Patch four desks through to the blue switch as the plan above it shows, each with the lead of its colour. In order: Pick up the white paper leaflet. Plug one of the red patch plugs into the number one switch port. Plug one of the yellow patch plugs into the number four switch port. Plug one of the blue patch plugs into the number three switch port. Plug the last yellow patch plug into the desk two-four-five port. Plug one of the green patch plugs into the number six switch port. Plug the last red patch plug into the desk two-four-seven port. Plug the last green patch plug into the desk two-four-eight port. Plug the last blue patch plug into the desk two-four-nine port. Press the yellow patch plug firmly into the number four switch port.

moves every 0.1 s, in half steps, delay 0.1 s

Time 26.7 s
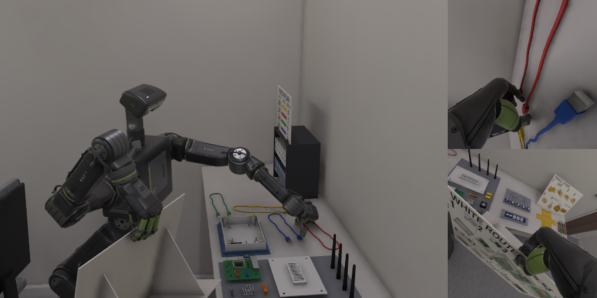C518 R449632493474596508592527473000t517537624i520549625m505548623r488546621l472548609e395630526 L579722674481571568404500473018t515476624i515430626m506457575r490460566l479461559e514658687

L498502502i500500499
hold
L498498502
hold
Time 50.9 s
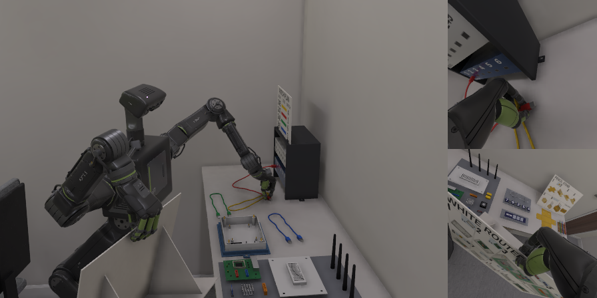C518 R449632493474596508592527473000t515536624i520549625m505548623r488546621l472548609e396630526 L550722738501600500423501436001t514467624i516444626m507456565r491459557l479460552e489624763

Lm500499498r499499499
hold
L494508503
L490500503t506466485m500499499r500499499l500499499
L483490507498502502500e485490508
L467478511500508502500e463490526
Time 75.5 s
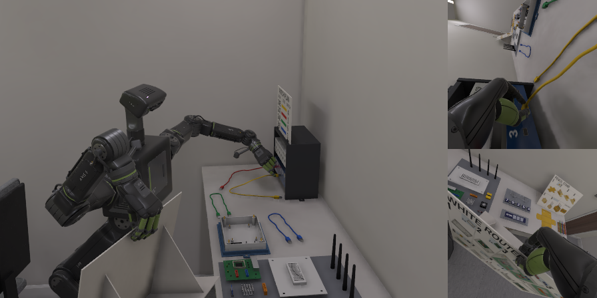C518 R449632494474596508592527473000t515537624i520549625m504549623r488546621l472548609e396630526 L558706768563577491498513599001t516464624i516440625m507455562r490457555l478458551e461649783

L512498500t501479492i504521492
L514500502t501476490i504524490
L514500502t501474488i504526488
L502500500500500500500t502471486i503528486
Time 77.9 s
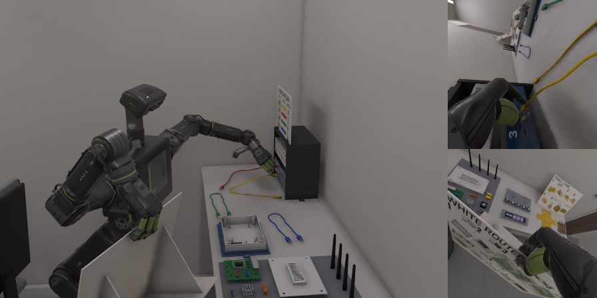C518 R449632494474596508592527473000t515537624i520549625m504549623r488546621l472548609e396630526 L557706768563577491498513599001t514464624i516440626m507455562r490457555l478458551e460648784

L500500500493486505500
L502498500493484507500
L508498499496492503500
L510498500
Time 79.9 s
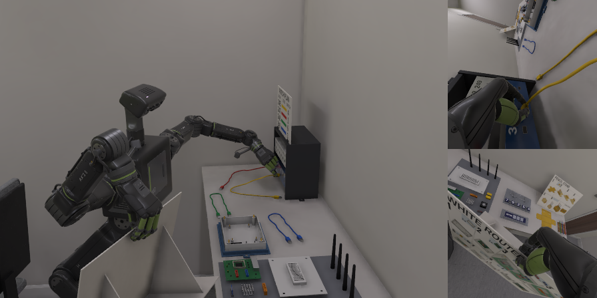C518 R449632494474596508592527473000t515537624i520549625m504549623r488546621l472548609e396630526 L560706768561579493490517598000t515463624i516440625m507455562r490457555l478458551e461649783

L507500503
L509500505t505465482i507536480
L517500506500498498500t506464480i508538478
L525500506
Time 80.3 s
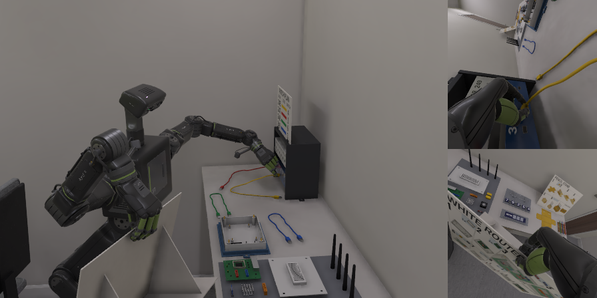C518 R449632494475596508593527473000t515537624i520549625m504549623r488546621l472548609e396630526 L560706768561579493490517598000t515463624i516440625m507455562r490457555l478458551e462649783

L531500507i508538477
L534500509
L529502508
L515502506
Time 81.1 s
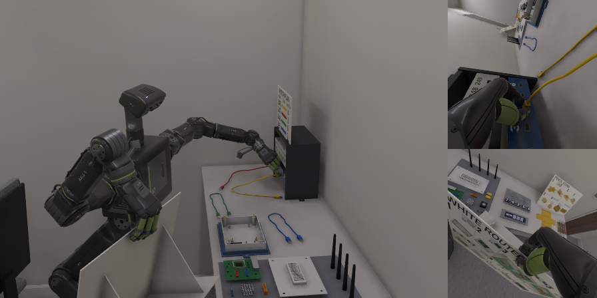C518 R449632494474596508592527473000t515537624i520549625m504549623r488546621l472548609e395630526 L563706769562578493490517598000t517461623i515440625m507455562r490457556l478458551e464650783

Lt503468483i507536481
Lt505464480i509539477
hold
hold
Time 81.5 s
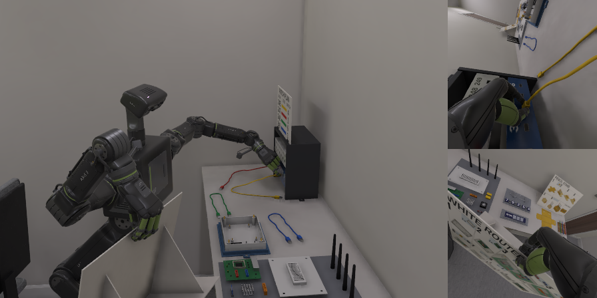C518 R449632494474596508592527473000t515537624i520549625m504549623r488546621l472548609e396630526 L563706769562578494489517598000t516461623i515439626m507455562r490457556l478458551e463650783

L494498501t503481492i504522491
L498498500t500501500i500501500
Lt500502500i500498500
Lt500504500i500496500
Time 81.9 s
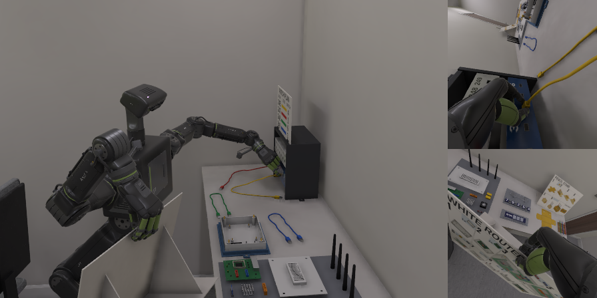C518 R449632494474596508592527473000t515537624i520549625m504549623r488546621l472548609e396630526 L563706769562578493489517598001t516462623i515439626m507455562r490457556l478458551e463650783

Lt500511500i500491499m500500502r500501502l500501501
Lt500512500i500491499m500503504r500504504l501503503
L496494501t500509501i500496500m499500507r500501505l500501504
L490486501m499500506r500501503l500501503
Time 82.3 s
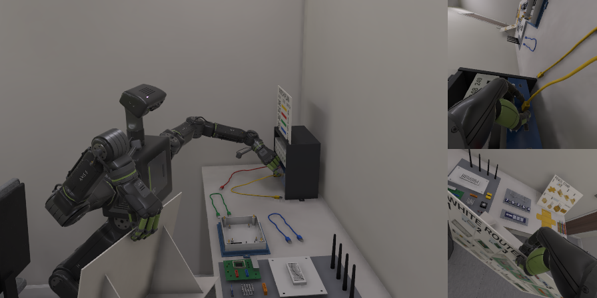C518 R449632494474596508592527473000t515537624i520549625m504549623r488546621l472548609e396630526 L562706769561579493489517598016t515474623i515429625m507457565r490459558l479460553e463650783

L484474502i500502500m500500506r500499504l500501505
L478466501m500500502r500500504
L470464502t500499500m500500502l501500504
L460464502m500500502r500500502
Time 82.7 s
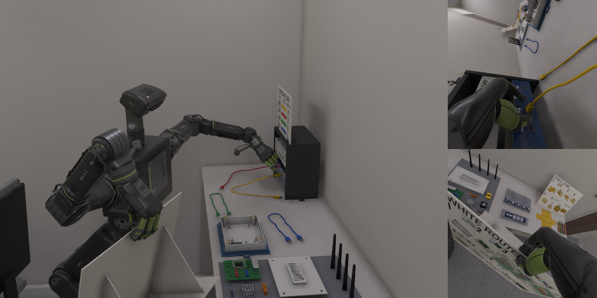C518 R449632494474596508592527473000t515537624i520549625m504549623r488546621l472548609e396630526 L559701769562579493489517598018t515476624i515430625m506457571r490459563l478461558e459647784

L443468498m500500502
L426472495m500500502r500501501
L416476494
L410478493r500501501e417466498
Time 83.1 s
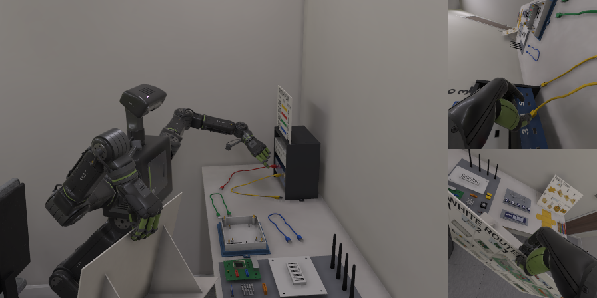C518 R449632494474596508592527473000t515537624i520549625m504549623r488546621l472548609e396630526 L545694769562578494489516598017t516476624i515430625m506457574r490459565l479461560e442637786

L412480493
L420482494
L441486495
L461490498
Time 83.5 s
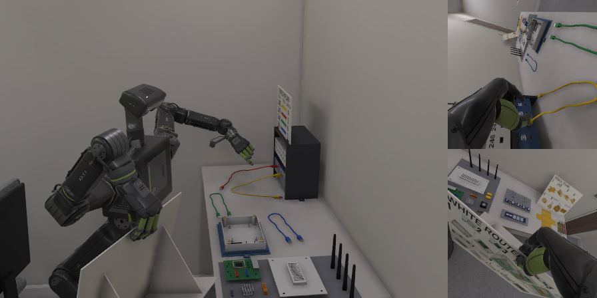C518 R449632494474596508593527473000t515537624i520549625m504549623r488546621l472548609e396630526 L526689767562578494489516598017t516476624i515430625m506457574r490460566l479461560e426631784

L484496498
L498500500
hold
hold
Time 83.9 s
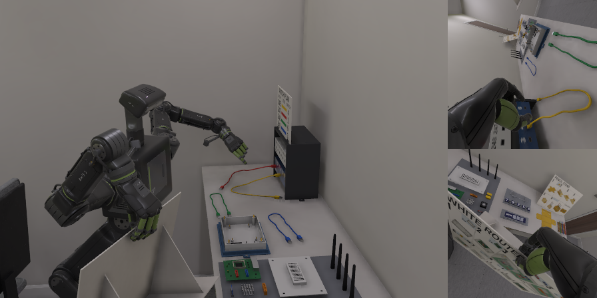C518 R449632494474596508593527473000t515537624i520549625m504549623r488546621l472548609e396630526 L523688767562578494489517598017t516476624i515430625m506457574r490460566l479461560e424630783

hold
hold
L502500500
hold
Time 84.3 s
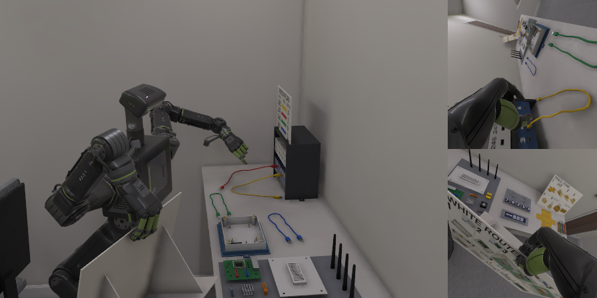C518 R449632494474596508593527473000t515537624i520549625m504549623r488546621l472548609e396630526 L523689767562578493489517598017t516476624i515430625m506457574r490460566l479461560e424630783

hold
L502500500
L506500497498500500500
L515500490496496501500
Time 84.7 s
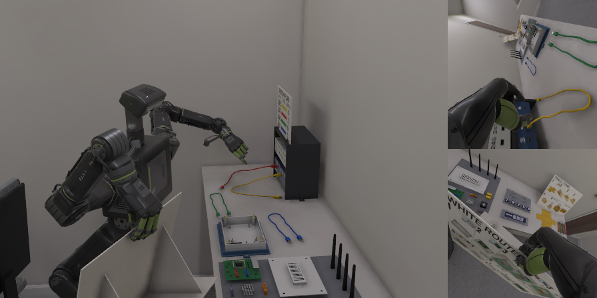C518 R449632494474596508593527473000t515537624i520549625m504549623r488546621l472548609e396630526 L523689767562578493489517598017t516476624i515430625m506457574r490460566l479461560e424630783

L525500480492494499500
L538498468486490500500
L550496456480486499500e524522509
L558496445476484500500e530528510
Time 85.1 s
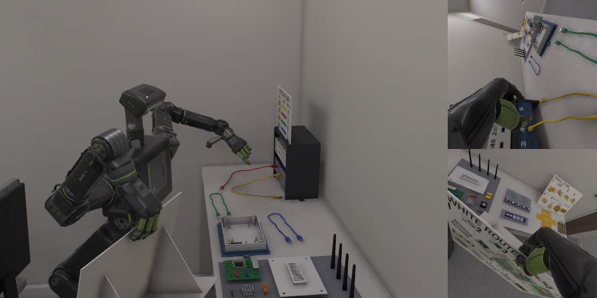C518 R449632494474596508593527473000t515537624i520549625m504549623r488546621l472548609e396630526 L529688761562578491484525595017t516476624i515430625m506457574r490460566l479461560e429633784

L565492434472482502500e542532510
L569488423466480505500
L572484412460476506500
L570484403457474510500
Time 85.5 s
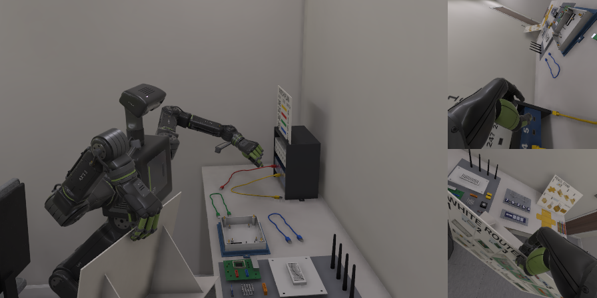C518 R449632494474596508593527473000t515537624i520549625m504549623r488546621l472548609e395630526 L542687748562576483472542586017t516476624i515430625m506457574r490460566l479461560e436638786

L565480395456476515500
L560478388452476517500
L551478383451474522500
L540476379450474528500
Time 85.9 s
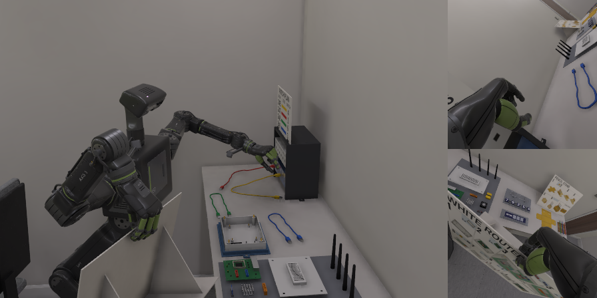C518 R449632494474596508592527473000t515537624i520549625m504549623r488546621l472548609e395630526 L557682721558574466450565557017t516476624i515430625m506457574r490460566l479461560e455647785

L528478376450476534500
L518478374453478535500
L504482376455478539500
L488490382462480542500
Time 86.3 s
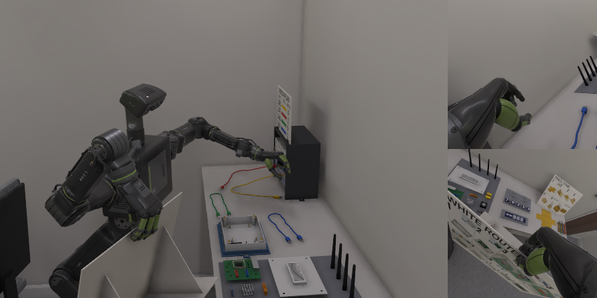C518 R449632494474596508592527473000t515537624i520549625m504549623r488546621l472548609e395630526 L562678693546572448425563522017t516476624i515430625m506457574r490460566l479461560e474652778

L473494389468482541500
L462498396474482540500e574506453
L454502408480482539500e571498447
L447504419486484539500e565496446
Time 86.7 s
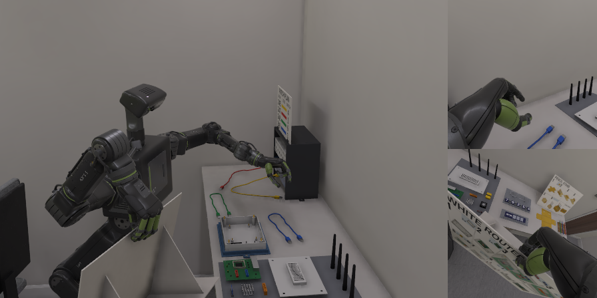C518 R449632493474596508592527473000t515537624i520549625m504549623r488546621l472548609e396630526 L557677671533571438409542500017t516476624i515430625m506457574r490460566l479461560e486654771

L441508432491486536500e556500445
L441508444497486531500e551498448
L443508456500486524500e546488445
L445508468503486520500
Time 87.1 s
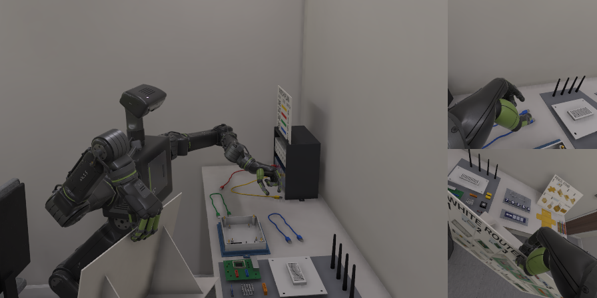C518 R449632493474596508592527473000t515537624i520549625m504549623r488546621l472548609e396630526 L544679654521573435402516486017t516476624i515430625m506457574r490460566l479461560e499654759

L448506475505488518500
L455504484504492514500
L464502489504492512500
L471502494503494508500
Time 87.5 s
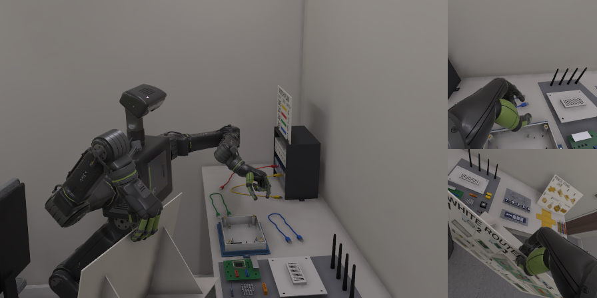C518 R449632493474596508592527473000t515537624i520549625m504549623r488546621l472548609e396630526 L532681648517577438403503476017t516476624i515430625m506457574r490460566l479461560e507652747

L479500497505496503500
L488500500
L494498501500500502500
hold
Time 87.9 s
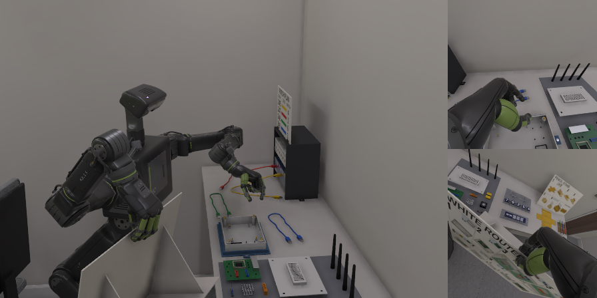C518 R449632493474596508592527473000t515537624i520549625m504549623r488546621l472548609e396630526 L528681647517579441404500474017t516476624i515430625m506457574r490460566l479461560e509652744

L501498504500500500500
hold
hold
L498498502
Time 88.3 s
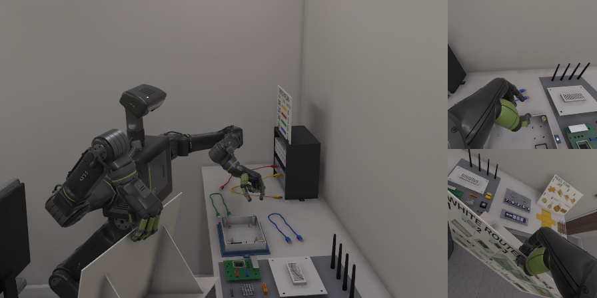C518 R449632493474596508592527473000t515537624i520549625m504549623r488546621l472548609e396630526 L528681647516579441404500474017t516476624i515430625m506457574r490460566l479461560e509652744

hold
L497496505e500492500
hold
hold
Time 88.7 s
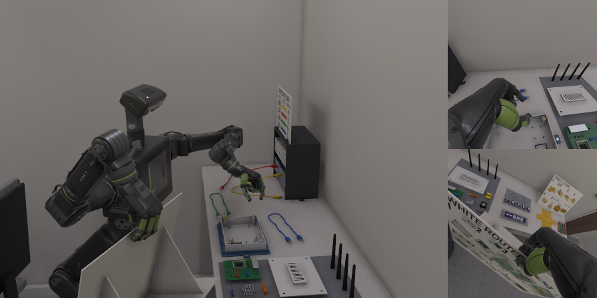C518 R449632493474596508592527473000t515537624i520549625m504549623r488546621l472548609e396630526 L528681647516579441404500474017t516476624i515430625m506457574r490460566l479461560e508651744

hold
L509508503
L523520505
L544534508
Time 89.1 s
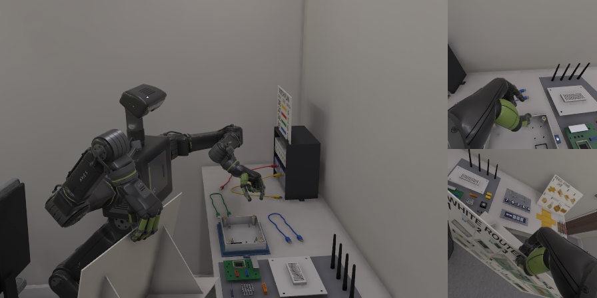C518 R449632493474596508592527473000t515537624i520549625m504549623r488546621l472548609e396630526 L529682647516579441403500474017t516476624i515430625m506457574r490460566l479461560e508651745

L560544507
L570550508e494520511
L576548509e496516503
L580544510e498518500
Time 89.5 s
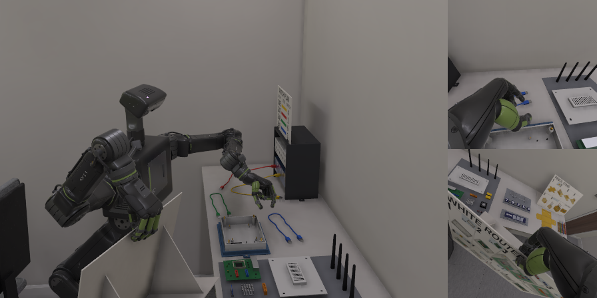C518 R449632494474596508592527473000t515537624i520549625m504549623r488546621l472548609e396630526 L543693648516579441403500474017t516476624i515430625m506457574r490460566l479461560e507656747

L582542510e501520494
L580540508e504514489
L574542509498498498500e506516485
L558546508e506522483
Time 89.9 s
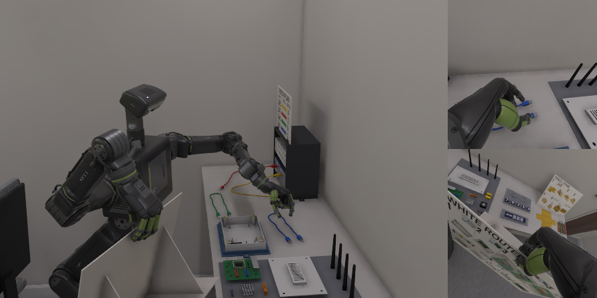C518 R449632493474596508592527473000t515537624i520549625m504549623r488546621l472548609e396630526 L561702650516579441403500474017t516476624i515430625m506457574r490460566l479461560e507660745

L537550505e504524485
L517542504
L504528501
L500514502
